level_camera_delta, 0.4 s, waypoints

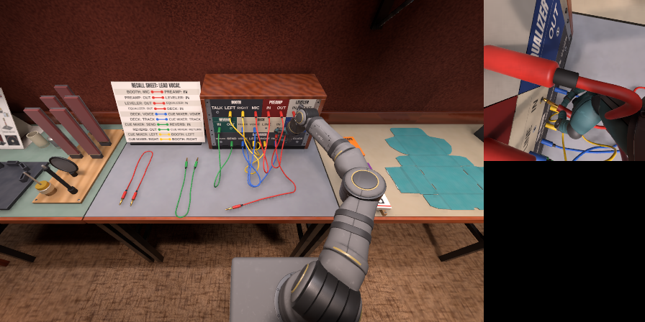R 156 580 671, -71 43 56, 45 88 -11, 1, tips 13 30 90, 17 49 92, 5 37 52. Base. Head 0 49. Camera 710, 0 75 66, 100 0 0

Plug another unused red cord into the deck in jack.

R510491503503504500499t503510495i500489494m500500500 B500500500
